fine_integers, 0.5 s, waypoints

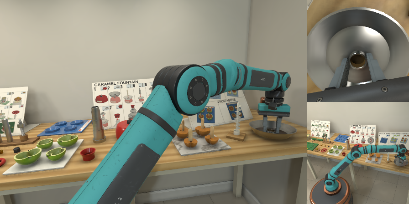R 888 -510 22, -1 0 -100, 0 100 0, 36. Base. Camera 34 -339 337, 87 44 -21, 44 -89 -6
88790,-50990,2227,0,-31356,33,3632,0,0,0

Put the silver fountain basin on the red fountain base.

87966,-48830,16349,206,-31366,30,2610,8,-13,-1
